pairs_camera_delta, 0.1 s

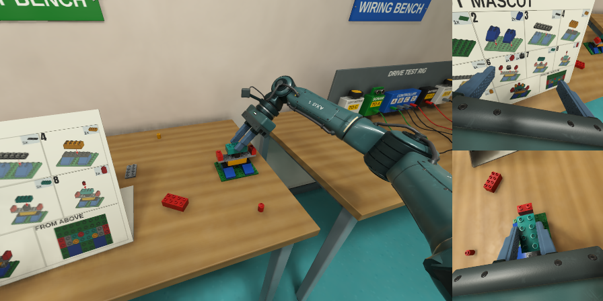R 34 -21 586, -64 72 26, -29 -54 79, 30. L -442 96 226, 10 1 99, 99 8 -10, 110. Base. Camera 416, 0 -82 -57

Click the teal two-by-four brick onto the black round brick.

R: position x=+0 y=+1 z=+1 rotation rx=-0.5 ry=+0.3 rz=-0.4 grip=+15 | L: position x=+0 y=+0 z=+2 rotation rx=-0.1 ry=+0.0 rz=+0.0 | base forward=+0 left=+0 turn_left=+0.0
